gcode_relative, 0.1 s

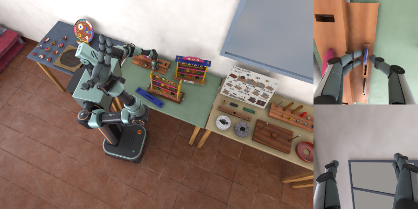R 321 -258 2088, 22 -31 93, 15 95 28, 126, tips 0 -75 146, 12 74 147, -12 74 147. L 215 670 807, 2 9 -100, -17 -98 -9, 19, tips 0 18 145, 12 -17 147, -12 -19 146. Base. Camera 591 -562 2553, -13 42 -90, 97 25 -3

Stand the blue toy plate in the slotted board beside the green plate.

T2 G91 G1 X0.0 Y0.0 Z0.0 A0.0 B0.0 C0.0 S10.8
T2 M100 (thumb) 0.0 -1.7 0.0
T2 M100 (index) 0.0 1.6 0.0
T2 M100 (middle) 0.0 2.1 0.0
